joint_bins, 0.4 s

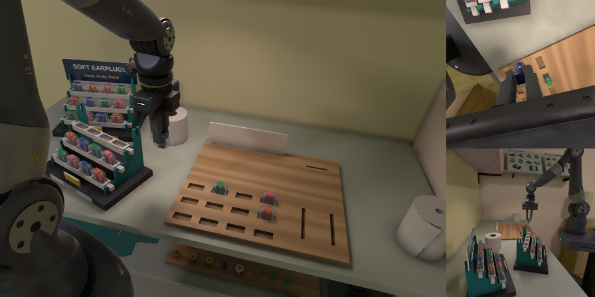R joints -7 20 105 0 54 -90, 412 42 928, 0 0 -100, 99 13 0, 16. Torso joints 463. Base. Camera -40 -365 1320, 72 39 -58, 50 -86 5

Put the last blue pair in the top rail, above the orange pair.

70 132 103 127 148 201 33 128 128 128 128
